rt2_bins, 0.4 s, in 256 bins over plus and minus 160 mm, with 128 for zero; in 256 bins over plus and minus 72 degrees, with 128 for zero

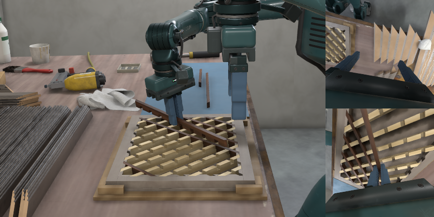R 448 -3 91, -11 -11 -99, 77 61 -15, 8. L 328 420 266, 0 -1 -100, 1 100 -1, 110. Base. Camera 379 1240 516, 8 -95 -30, -100 -7 -4

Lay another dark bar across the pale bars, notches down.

0 117 176 118 127 130 137 255 128 128 128 128 128 128 0 128 128 128
